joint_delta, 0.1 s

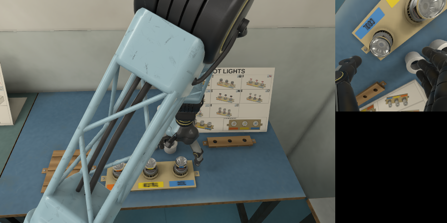R joints 54 36 24 122 -31 28 -53, 510 -307 94, 0 0 -100, 70 72 0, 125, tips 0 -78 177, 30 74 178, 0 71 178, -30 74 178. Torso joints 542. Base. Camera -16 -194 873, 69 -7 -72, -8 -100 2

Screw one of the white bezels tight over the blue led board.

R539528564474432534304485t500506499i500489500m500489500r500489500 B500500500
